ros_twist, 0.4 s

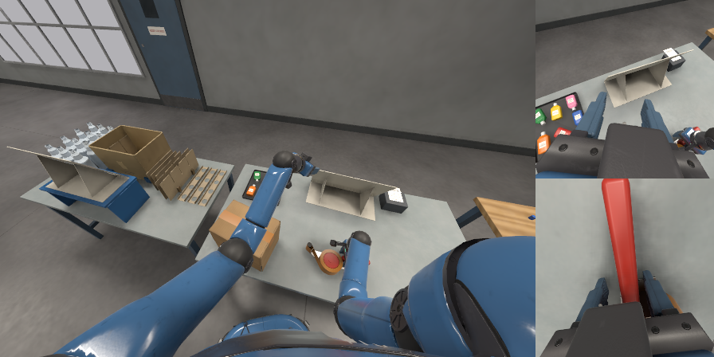R 363 -446 16, 0 0 -100, -96 27 0, 56. L 633 -282 435, 45 -66 -60, -85 -52 -8, 56. Base. Head -9 47. Camera 109 -12 959, 67 -11 -73, -16 -99 0

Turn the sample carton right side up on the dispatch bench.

right_twist: {linear: {x: 0.001, y: -0.002, z: 0.060}, angular: {x: 0.00, y: 0.00, z: 0.00}}
right_gripper: {position: 0.056}
left_twist: {linear: {x: 0.000, y: 0.000, z: -0.001}, angular: {x: 0.00, y: 0.00, z: 0.00}}
left_gripper: {position: 0.056}
cmd_vel: {linear: {x: 0.000, y: 0.000}, angular: {z: 0.000}}
head: {pan: 0.00, tilt: 0.00}
